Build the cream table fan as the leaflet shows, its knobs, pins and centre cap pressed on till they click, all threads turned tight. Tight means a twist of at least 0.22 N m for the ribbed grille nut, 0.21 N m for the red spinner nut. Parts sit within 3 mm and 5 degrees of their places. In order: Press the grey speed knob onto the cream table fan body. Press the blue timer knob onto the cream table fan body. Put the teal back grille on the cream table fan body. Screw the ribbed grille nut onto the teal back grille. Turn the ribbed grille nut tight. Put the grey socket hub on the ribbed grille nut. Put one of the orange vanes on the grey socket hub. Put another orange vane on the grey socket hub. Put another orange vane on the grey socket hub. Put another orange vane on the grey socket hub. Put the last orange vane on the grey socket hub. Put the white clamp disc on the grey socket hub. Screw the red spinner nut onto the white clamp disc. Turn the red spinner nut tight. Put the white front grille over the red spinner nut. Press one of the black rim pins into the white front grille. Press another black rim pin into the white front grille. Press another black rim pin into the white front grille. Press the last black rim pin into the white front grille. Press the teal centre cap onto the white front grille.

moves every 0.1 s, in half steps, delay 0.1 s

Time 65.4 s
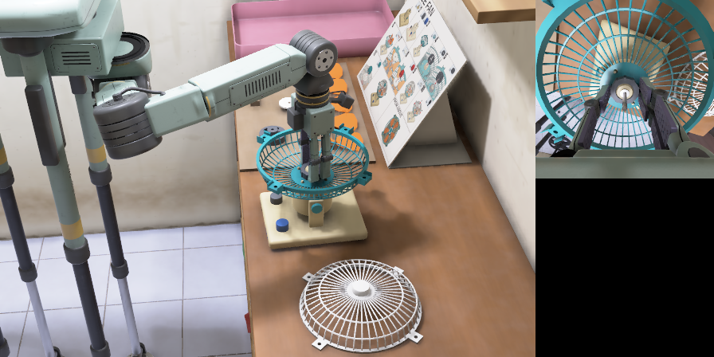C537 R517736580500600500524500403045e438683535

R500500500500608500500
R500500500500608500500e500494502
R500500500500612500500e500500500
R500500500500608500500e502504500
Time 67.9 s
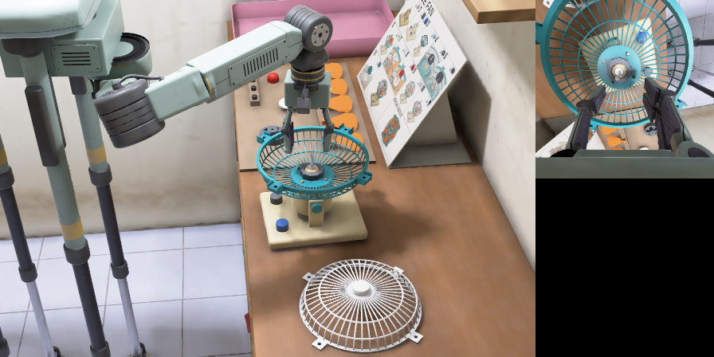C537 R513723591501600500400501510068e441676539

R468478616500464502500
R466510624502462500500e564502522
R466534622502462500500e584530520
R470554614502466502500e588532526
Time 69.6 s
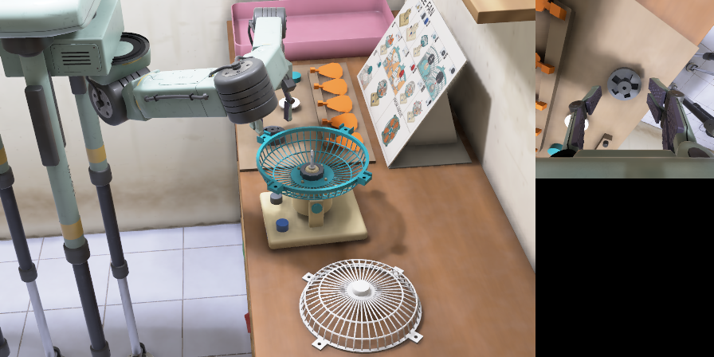C537 R496757654500600500416500446073e486685564

R500528502
R500530502
R500528500
R500522500
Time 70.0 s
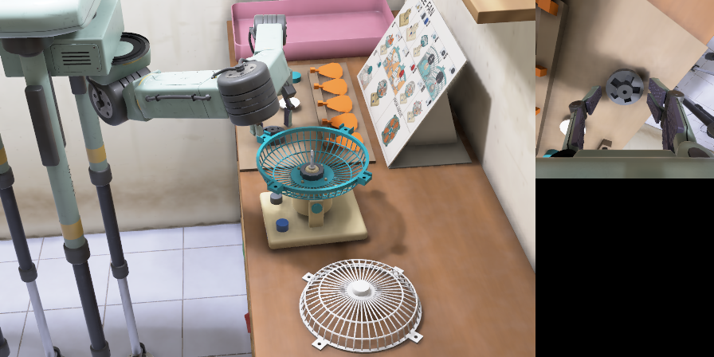C537 R496762654500600500416500446074e488687565

R500514500
R500506500
hold
hold
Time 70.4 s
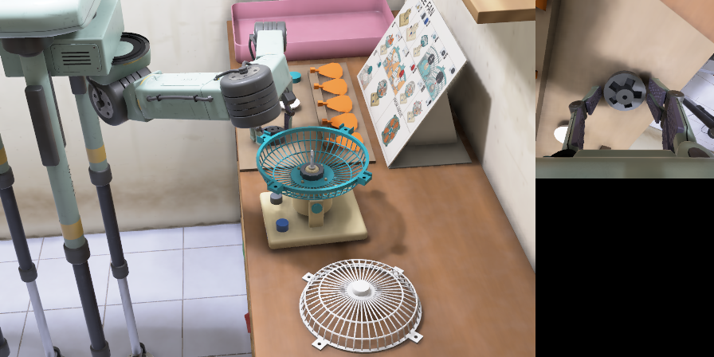C537 R496765654500600500416500446074e488688565

R500500500500500500460
R500500500500500500460
R500500500500500500460
R500500500500500500460
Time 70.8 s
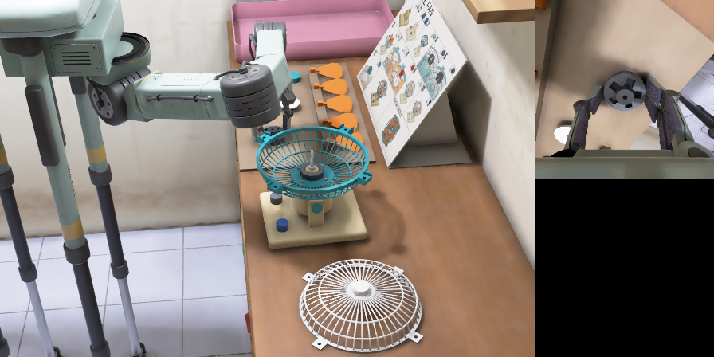C537 R496765654500600500416500446062e488688565

R500500500500500500490
R500500500500500500490
R500500500500500500490
hold
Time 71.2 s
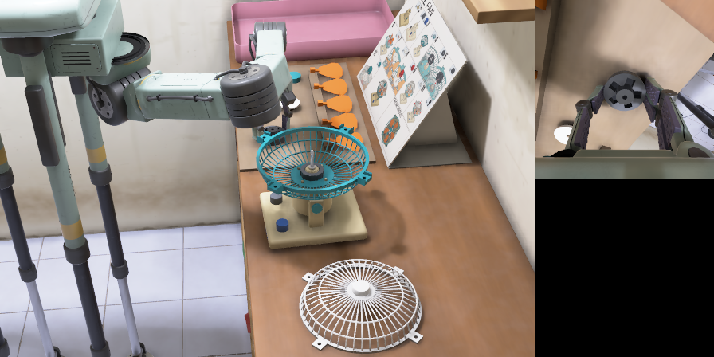C537 R496765654500600500416500446061e488688565

hold
hold
R502478494
R504452486
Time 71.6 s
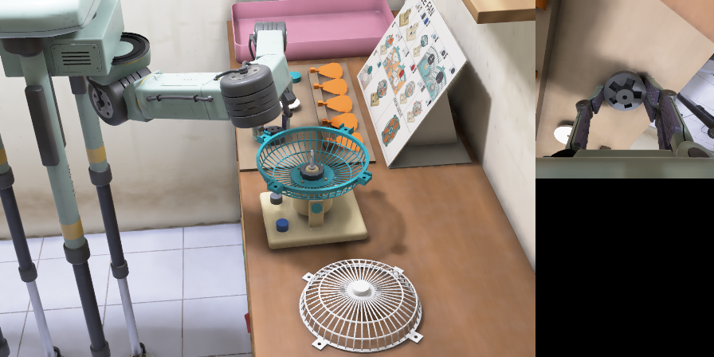C537 R496763654500600500416500446061e488687565

R508428472e466478472
R512410458e454478460
R516406442500500500500e444480454
R520410430e440484452
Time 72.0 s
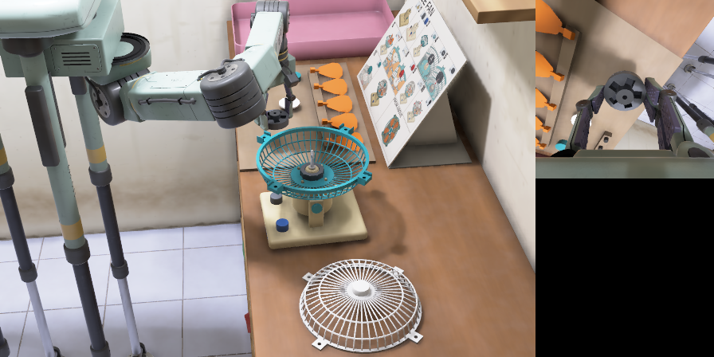C537 R499745645500600500416500446061e478683556

R524414418e438492450
R526420412
R526430406
R528436400
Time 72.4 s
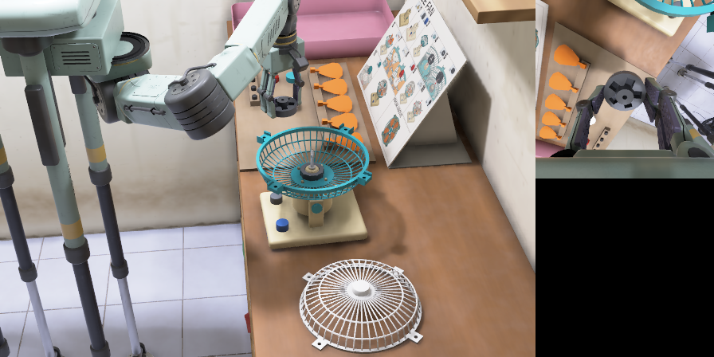C537 R504727626500600501416500446061e464682546

R528446396
R530454394e454516470
R532466390e444498476
R532480388e440488482
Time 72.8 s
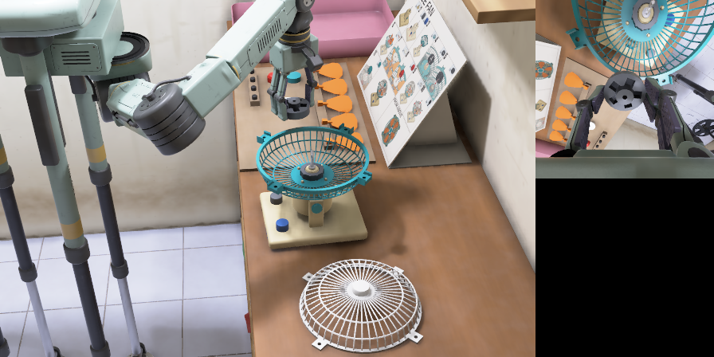C537 R510717603500600501416500446061e452683539

R530496392
R528514400e462508484
R522526426e468494492
R512526456e478496496
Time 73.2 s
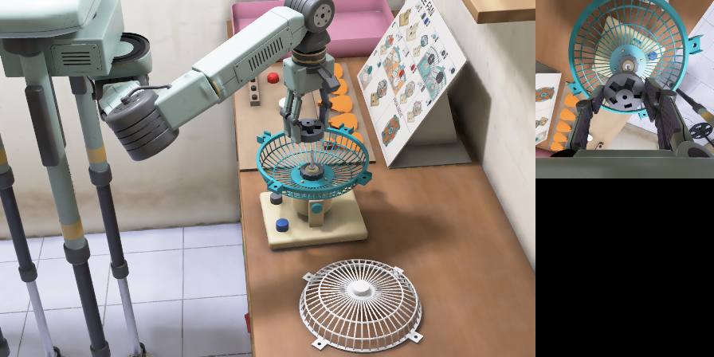C537 R516719582499600501416500446061e442683536

R506516480e490502496
R504506494
R500502498500502500500
hold
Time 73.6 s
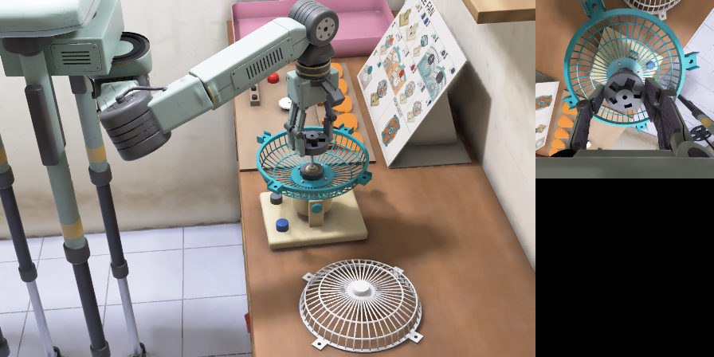C537 R516721580500600500415500447061e441684535

R500500500
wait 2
R500504500500498500500
R500508500
R500510502
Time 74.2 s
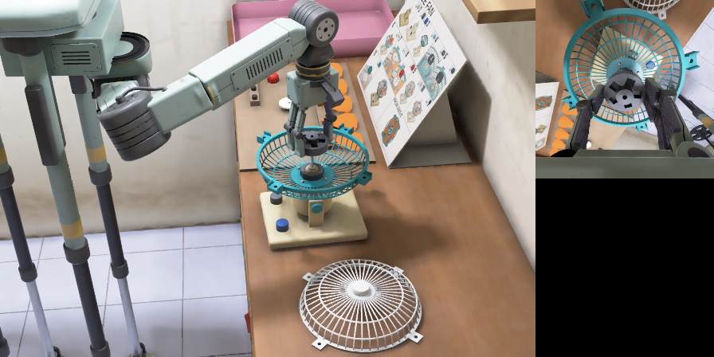C537 R516722580500600500416500446061e441684535

R500510502
R500510500
R500510498
R500510500
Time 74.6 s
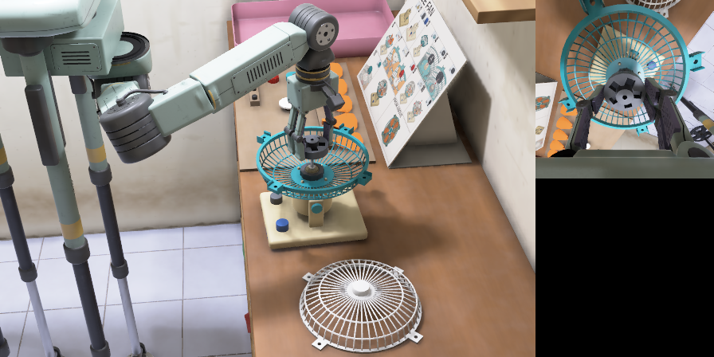C537 R516724580500600500416500446061e441685535

R500510500
R500510500
R500510500
R500512500
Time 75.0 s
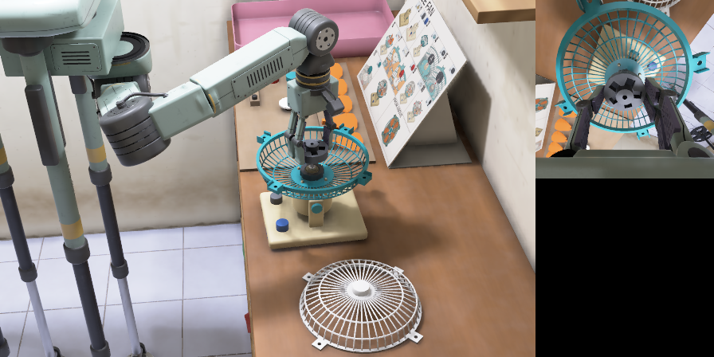C537 R516726580500600500416500446061e441686535

R500512500
R500510500
R500510500
R500512500
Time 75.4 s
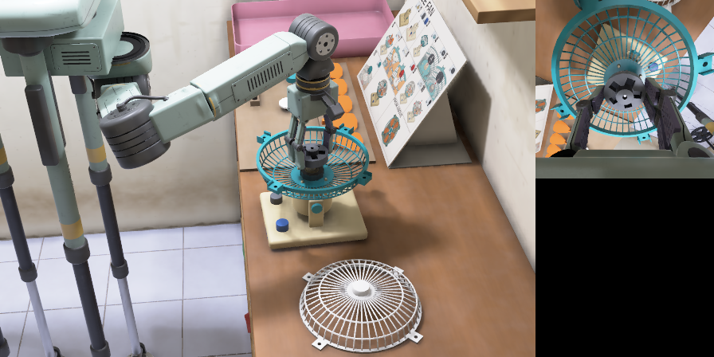C537 R517729580500600500416500446061e441687534

R500512500
R500510500
R500510500
R500510500
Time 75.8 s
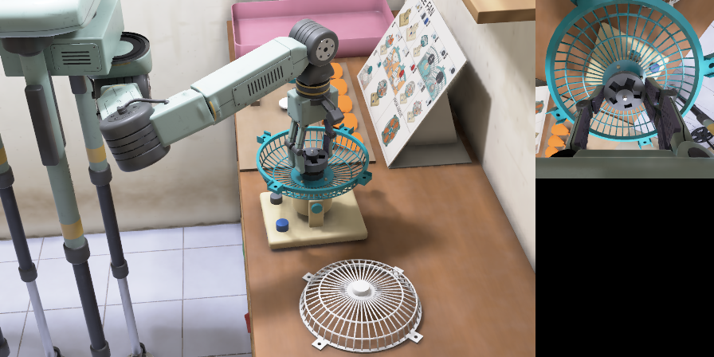C537 R516731580500600500416500446061e441688534

R500510500
hold
hold
hold
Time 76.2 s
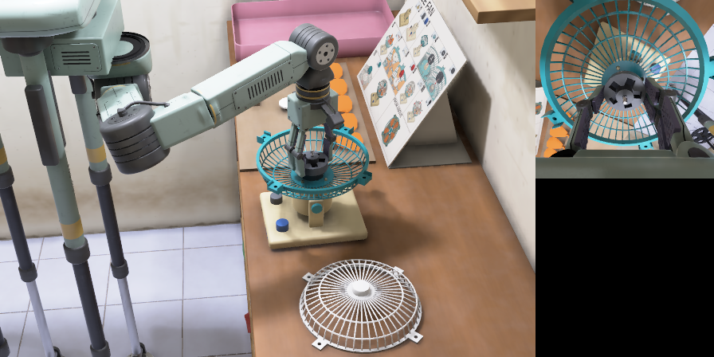C537 R516733580500600500416500446061e441689534

R500500500500500500511
hold
hold
hold
hold
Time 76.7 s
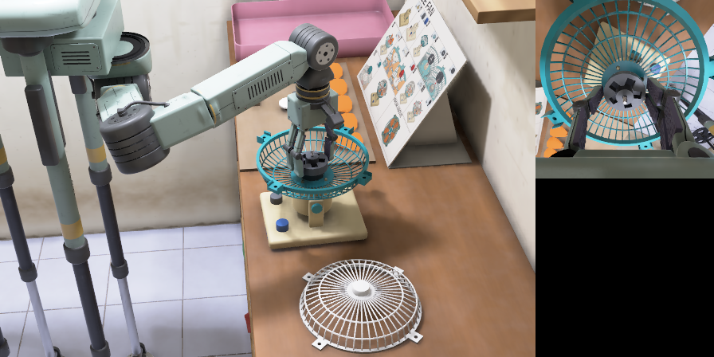C537 R517733580500600500416500446072e441689534

hold
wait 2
R500478510500498500500
R502454524500494500460
R502436552500490500460
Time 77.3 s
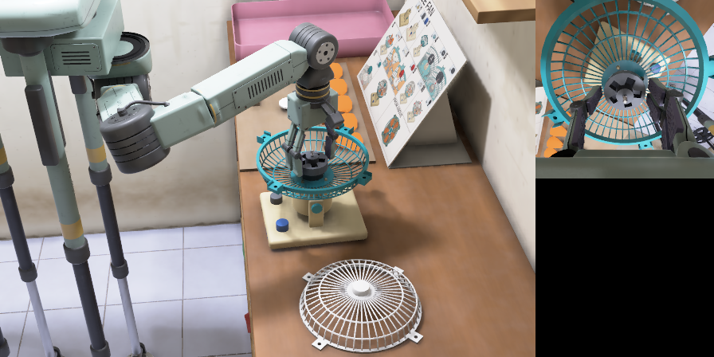C537 R517730581500600500416500445072e442686535

R502436578502484502460
R504448602502478502460
R506470616500476500460
R506486626502474500500e578480548
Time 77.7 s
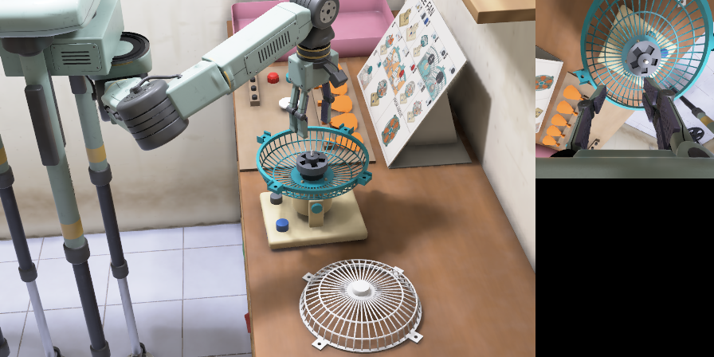C537 R517718599499600501424500435049e454678543

R506498630502474502500e584488554
R506510628502474502500
R504518628502472502500
R504522624502474500500
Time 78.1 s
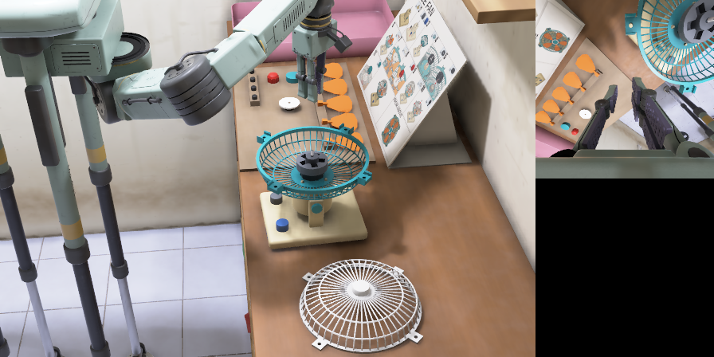C537 R519718627498600501439499421022e472675556

R506526626502474500500e582510576
R506530624504474502500e592542580
R506536626504474502500e586542588
R506540624502474500500e570526596
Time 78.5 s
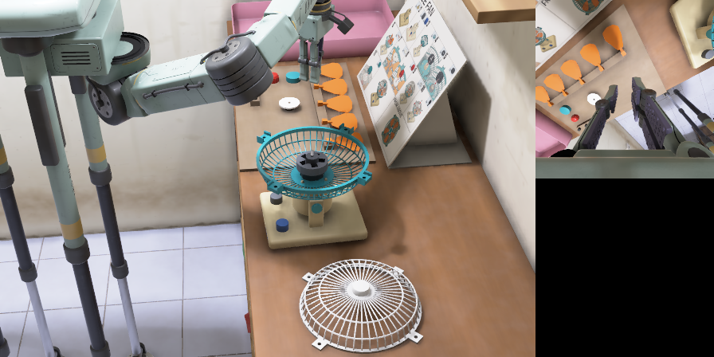C537 R520724655496600501456499410022e491680574

R504540622502476500500e556518600
R504542620502476500500e548520602
R506546620502474500500e542522608
R506546616502476500500e534528606
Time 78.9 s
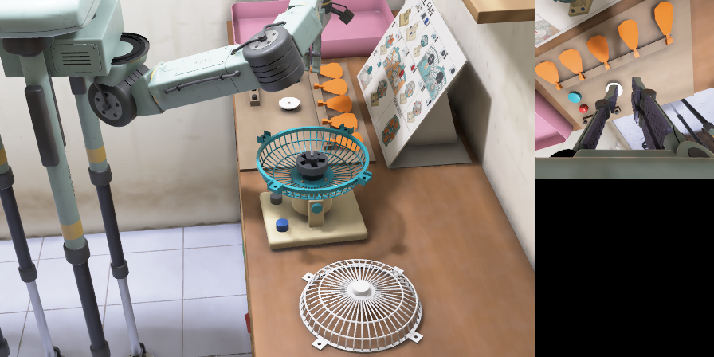C537 R521733682495600500474499403022e502684598

R506548616502476500500
R506552618502476500500
R506556616502476500500
R508554608502478500500e500526604
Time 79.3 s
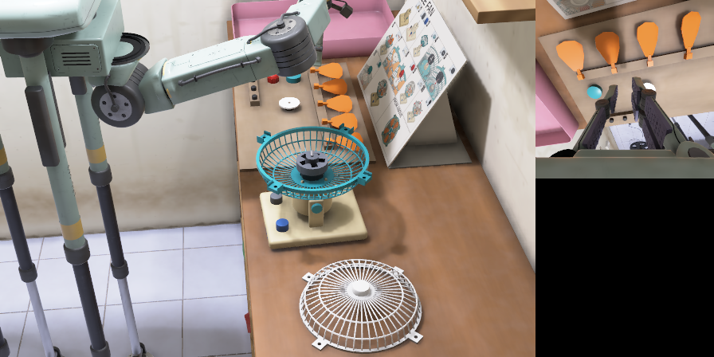C537 R522743708493600499492499400022e507691623

R506554598502480500500
R506546574502484498500
R504536546502490498500
R506518520
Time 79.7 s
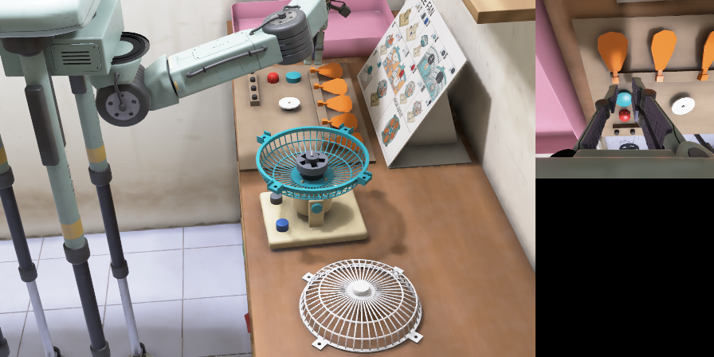C537 R522754727493600499506499400022e505697640

R504504506
R502500500
hold
hold
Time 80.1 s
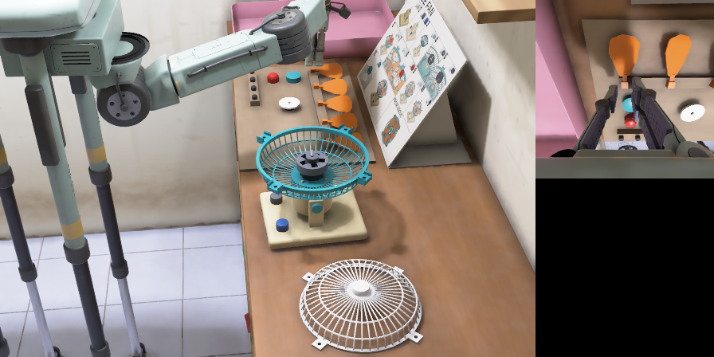C537 R523755728493600499507500400022e505697641

hold
R500508500
R500518500500498500500
R500522500
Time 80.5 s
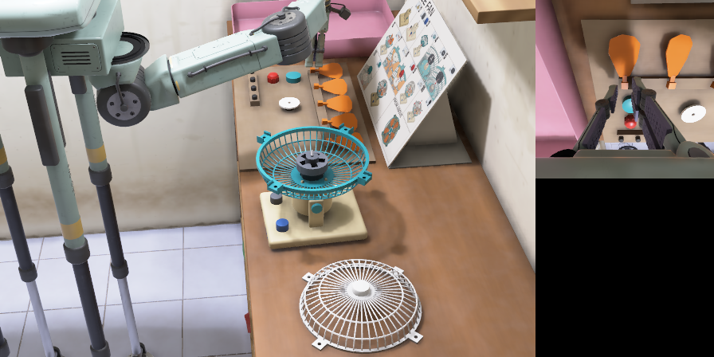C537 R523757728493600499507500400022e506698641

R500520500
R500514500
R500510500
hold
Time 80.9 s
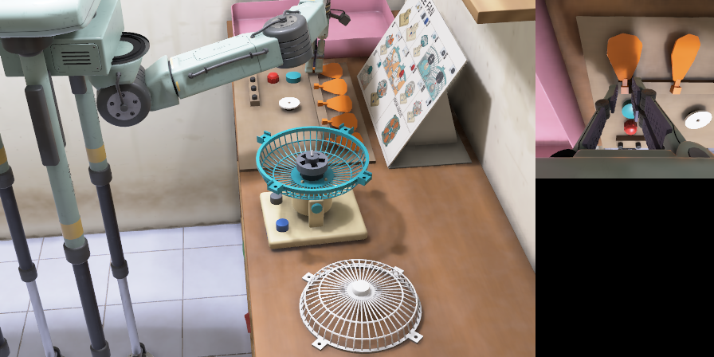C537 R523761728493600499508500400022e506700641

hold
R500500500500500500478
hold
hold
hold
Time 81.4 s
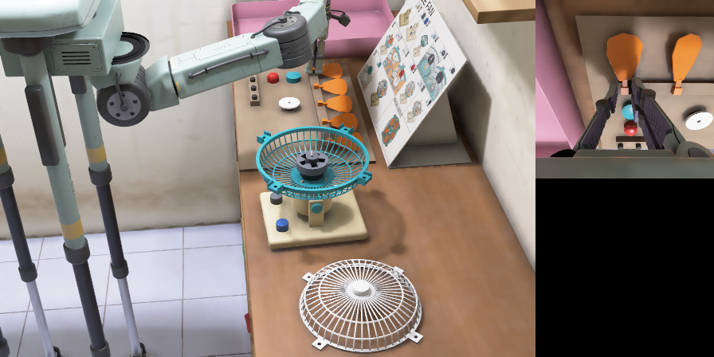C537 R523761728493600499508500400016e506700641

hold
hold
hold
hold
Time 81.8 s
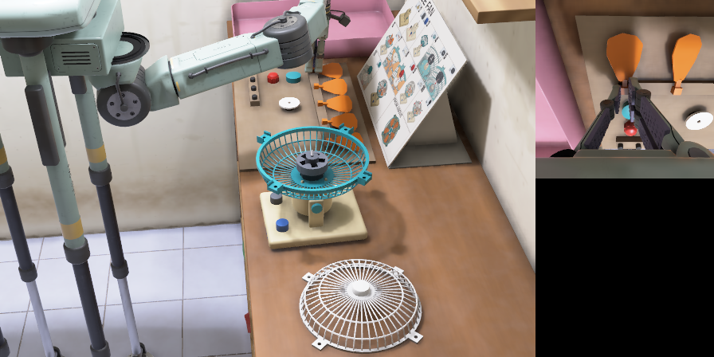C537 R523761728493600499508500400011e506700641

hold
hold
R500486500
R500472498
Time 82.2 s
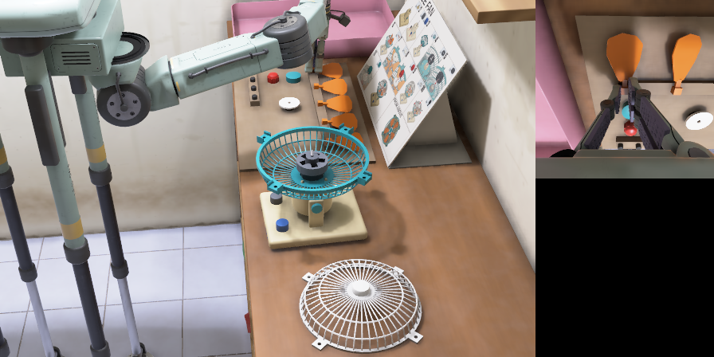C537 R523761728493600499508500400011e506699641

R500462482500488500500
R498460462500474500500
R496452434500456500500
R494448412500442500500
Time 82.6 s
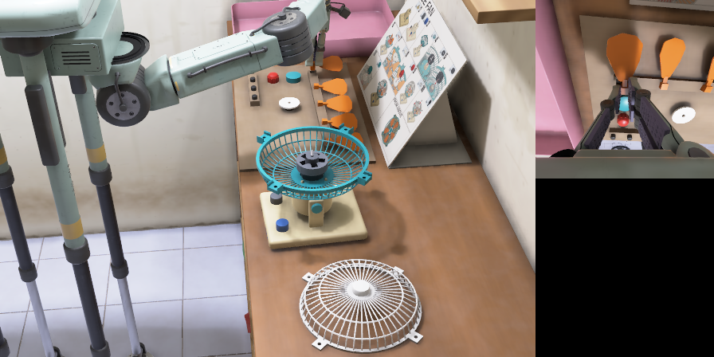C537 R522752723494600499521500402011e507694633

R494446398500432500500
R494448392500428500500
R494452390500424500500
R492456390500424500500
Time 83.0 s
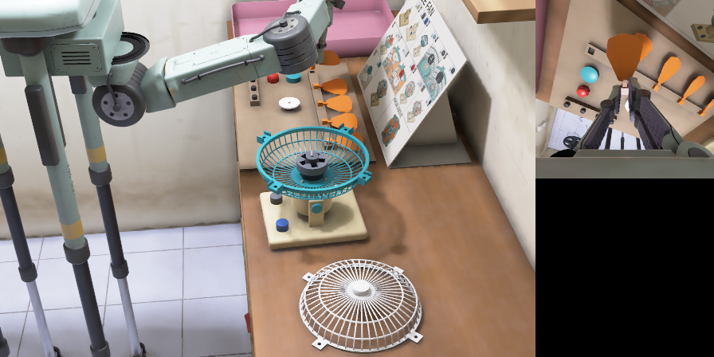C537 R521741700497600497566500425011e506690611

R492458388498422500500
R492460386498422502500
R494462388500424502500e466486398
R494464388500424502500e460488400
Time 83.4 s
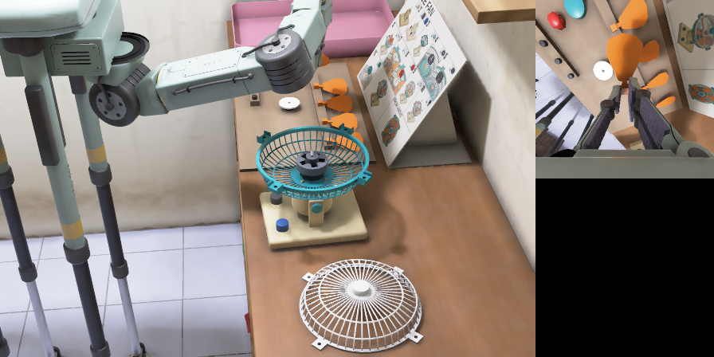C537 R519732676499600496596500474011e501688588

R492464388500424502500e450484402
R492468388500424502500e446492404
R492468384500420502500e436490404
R494470384500420502500e424482408
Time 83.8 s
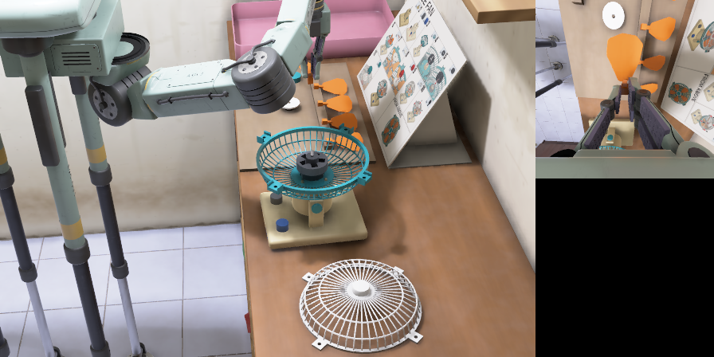C537 R517724652501600497595500530011e489686567

R494472384500422502500e422488416
R492474386500422502500e422496424
R492476384500420502500e414494428
R494478388500424502500e412492438
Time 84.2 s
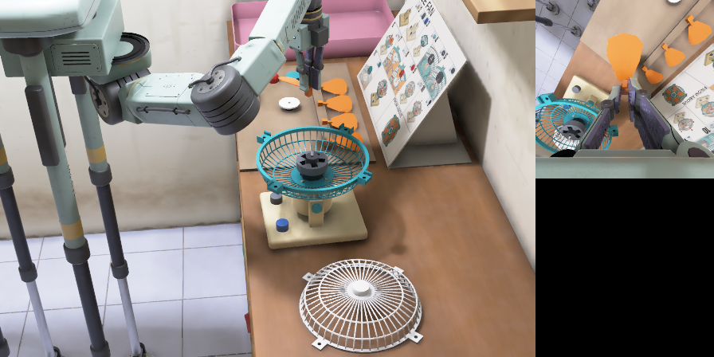C537 R516718627502600499562500579011e471684550

R494482386500422502500e412494446
R494486384498420502500e414498452
R492490386498422502500e418502460
R492498386498422502500e420502466
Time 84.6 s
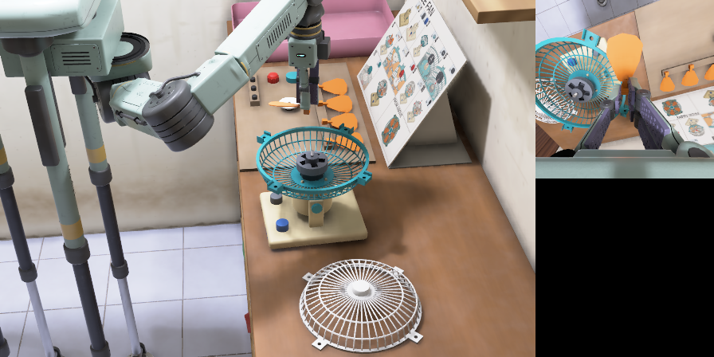C537 R514715602501600500508500600011e452684539

R492510392498426500500e434522468
R494522408500436500500e450530474
R498532440498456502500e460514484
R500534470498476500500e478508492
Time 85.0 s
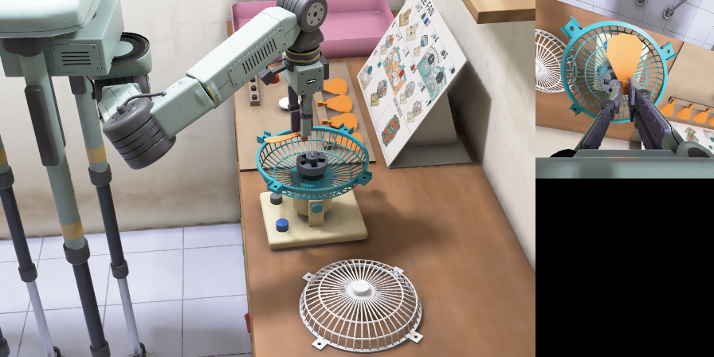C537 R512718580501600501458499591011e440688534

R500524488e494510496
R500510496500496500500e498510496
Re502502500
hold
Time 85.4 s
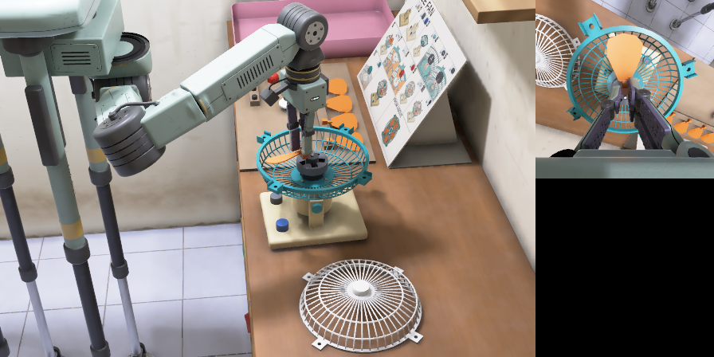C537 R512722577500600500451500587011e438690533

hold
hold
R498506500500502498500
R498512500
R500512500500500498500
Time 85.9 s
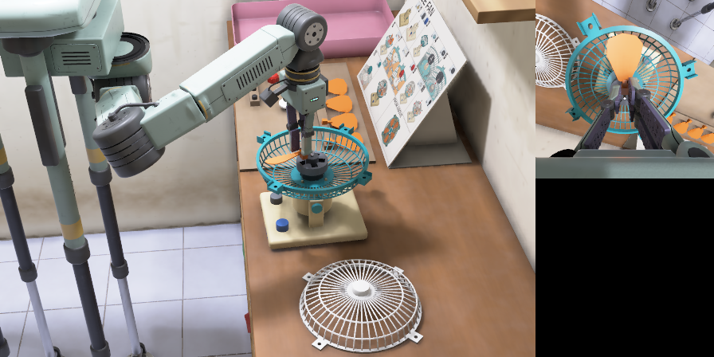C537 R512723577501600500452501588011e438690532

R502512500
R500512500
R500510500
R500510500
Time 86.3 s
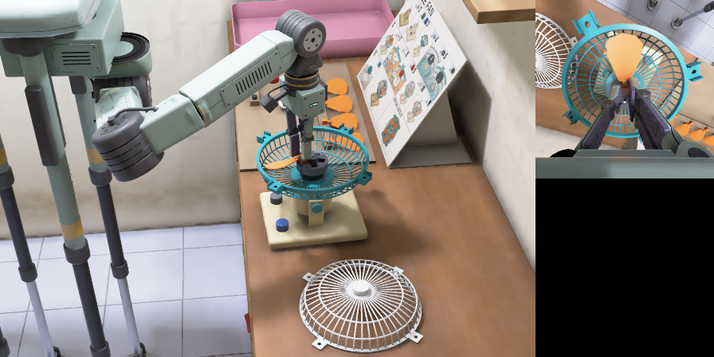C537 R512726577502600500452501588011e438692532

R500508502
hold
R500502500
hold
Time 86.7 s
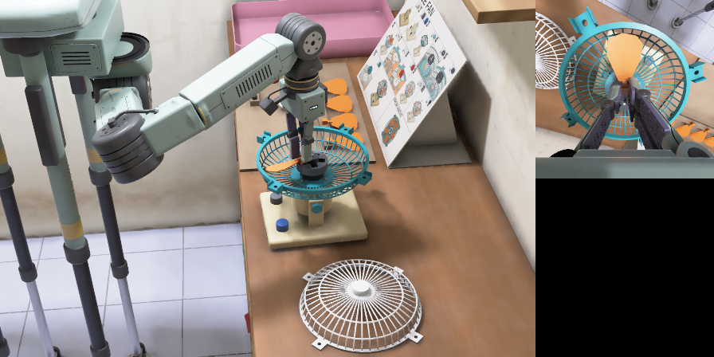C537 R512727577502600500452501588011e438692532

R500500500
R500500500500500500510
R500500500500500500507
hold
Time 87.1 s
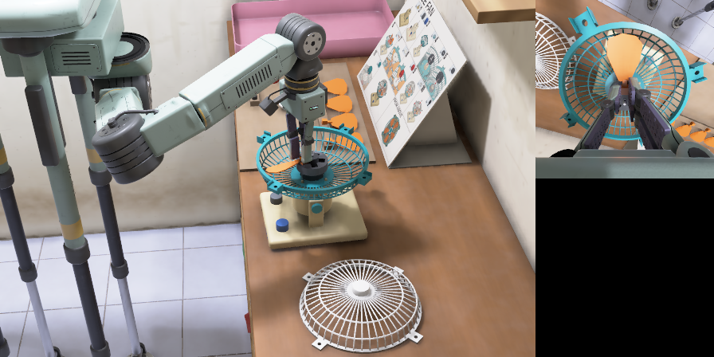C537 R512727577502600500452501588016e437692532

hold
hold
hold
R500480506500504500500
R502460514500512500504
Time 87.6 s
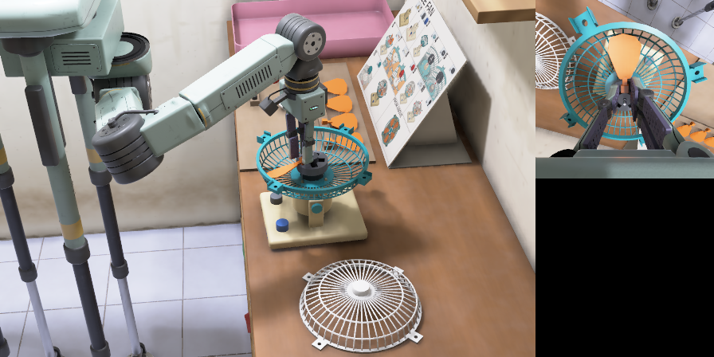C537 R512725578502600500453501588018e438692532

R504458538500530500500
R506470562500550500500
R508484582500564498500
R508496594500574498500
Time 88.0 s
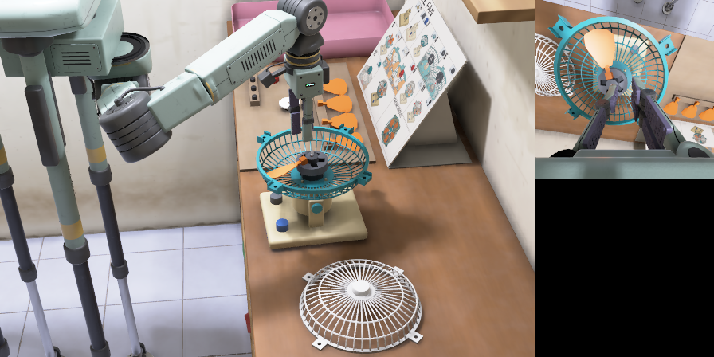C537 R513718590502600499485501599022e443681537

R508506600500580500500e554460538
R510512602500580500500e568482536
R510520600502580498500e574498536
R510520596502580498500e576506538
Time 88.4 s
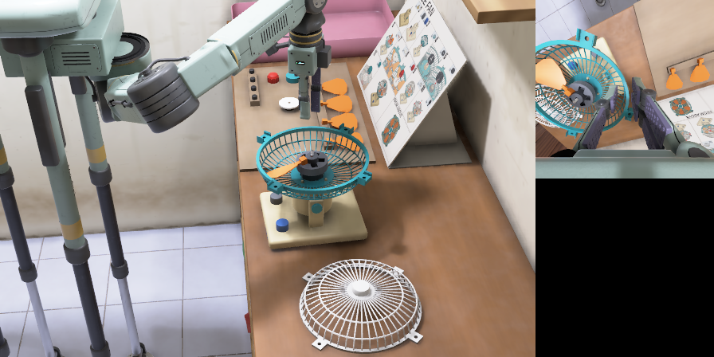C537 R516721612502600497543502590022e457675546

R510522598500580498500e584512544
R510524598500578498500e586516550
R508526600500580498500e580512558
R508528596500578498500e570506562
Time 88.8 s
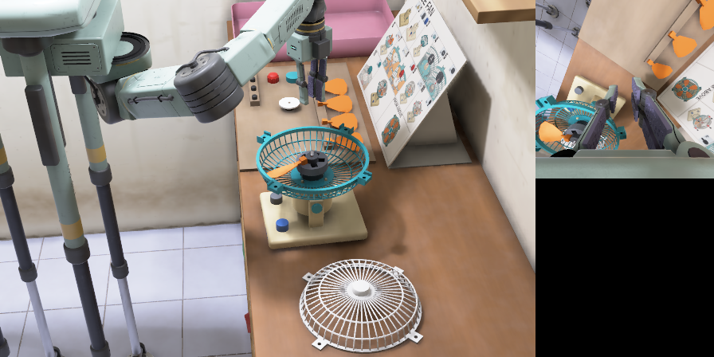C537 R518726633501600496586501551022e475677557

R508530598500580498500e574516568
R510530594500578498500e564510570
R510532596500578498500e562516576
R508532598500578498500e556516580
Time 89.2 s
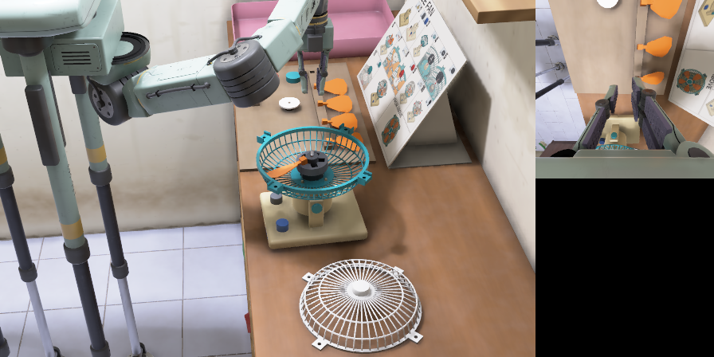C537 R520733655499600494600501493022e490680573

R508534596500576500500e548514580
R510534594500576500500e546524580
R510536596500578498500e540520582
R508536596500578498500
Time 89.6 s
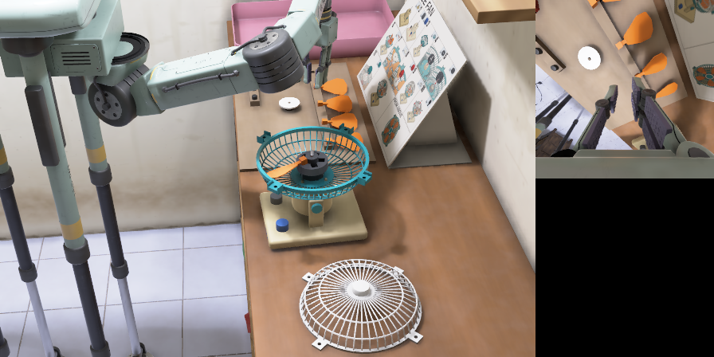C537 R522741676496600495580500440022e501684592

R508536594500576500500
R510540594500576500500
R510542590500574498500
R508542584502568498500
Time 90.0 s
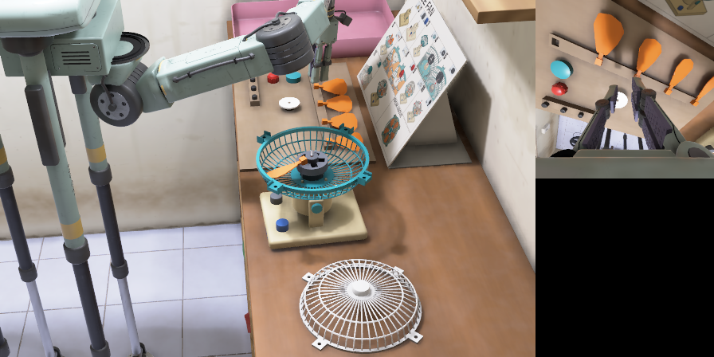C537 R523749697493600497535499406022e505685611

R506536564502552500500
R504528542502534500500
R504516520502518500500
hold
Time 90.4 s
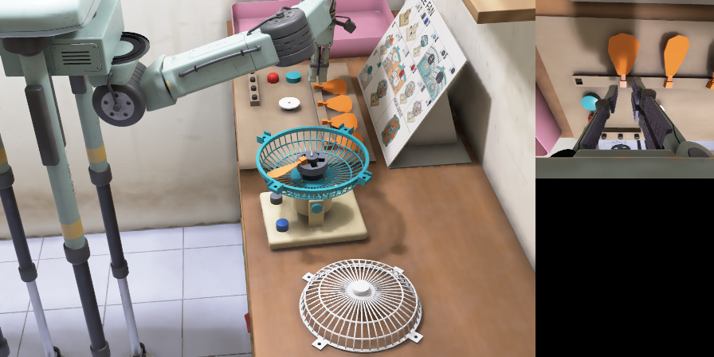C537 R524755707493600499507500400022e506688620

hold
hold
R500510500500500498500
R500518500
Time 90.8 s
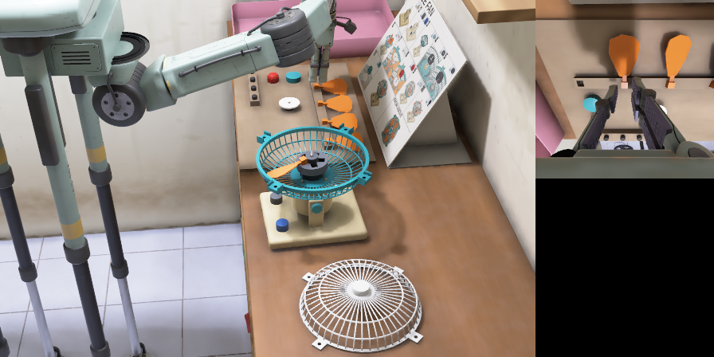C537 R525756707493600500507500400022e506688620

R500522500
R500520500
R498514500
R498508500
